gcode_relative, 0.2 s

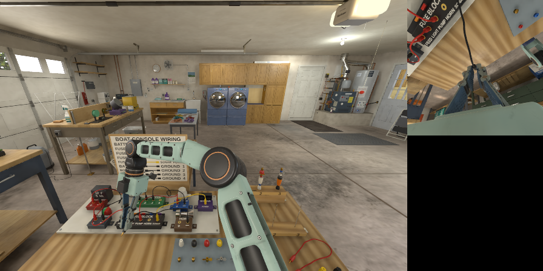R 409 427 190, -34 16 -93, -42 -91 0, 11. Base. Camera 13 136 681, 94 1 -34, 1 -100 0

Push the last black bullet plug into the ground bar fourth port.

G91 G1 X20.0 Y-2.7 Z30.1 A-2.9 B-6.7 C4.1 S0.0
